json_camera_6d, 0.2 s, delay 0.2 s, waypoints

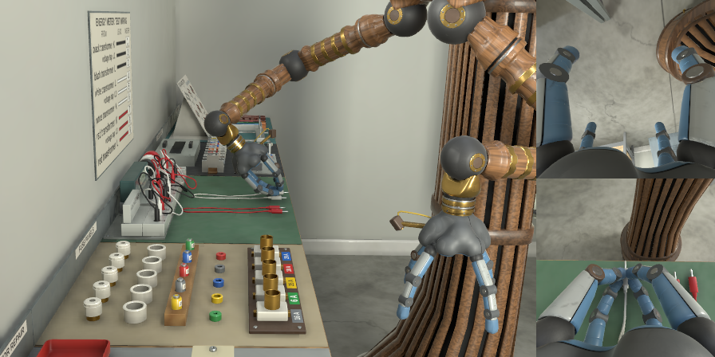R 27 31 2005, 66 72 23, -49 64 -59, 8, tips 0 -11 177, 12 0 177, 3 16 178, -17 -4 178. L 348 235 1212, -3 97 25, -47 -24 85, 195, tips 0 110 179, 110 0 179, 0 -110 179, -110 0 179. Base. Camera 576, 3 -97 -25
{"right": {"position": [0.027, 0.031, 2.005], "rotation": [0.568, -0.274, -0.776, -0.493, 0.642, -0.587], "gripper": 0.008, "thumb": [0.000, -0.011, 0.177], "index": [0.012, 0.000, 0.177], "middle": [0.003, 0.016, 0.178], "ring": [-0.017, -0.004, 0.178]}, "left": {"position": [0.348, 0.235, 1.212], "rotation": [-0.880, 0.095, -0.465, -0.473, -0.238, 0.848], "gripper": 0.195, "thumb": [0.000, 0.110, 0.179], "index": [0.110, 0.000, 0.179], "middle": [0.000, -0.110, 0.179], "ring": [-0.110, 0.000, 0.179]}, "base": [0.000, 0.000, 0.000]}

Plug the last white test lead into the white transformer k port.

{"right": {"position": [0.027, 0.031, 2.005], "rotation": [0.567, -0.274, -0.777, -0.494, 0.641, -0.587], "gripper": 0.006, "thumb": [0.000, -0.012, 0.177], "index": [0.013, 0.000, 0.177], "middle": [0.000, 0.013, 0.176], "ring": [-0.013, 0.000, 0.176]}, "left": {"position": [0.348, 0.235, 1.212], "rotation": [-0.885, 0.098, -0.455, -0.465, -0.238, 0.853], "gripper": 0.195, "thumb": [0.000, 0.110, 0.179], "index": [0.110, 0.000, 0.179], "middle": [0.000, -0.110, 0.179], "ring": [-0.110, 0.000, 0.179]}, "base": [0.000, 0.000, 0.001]}
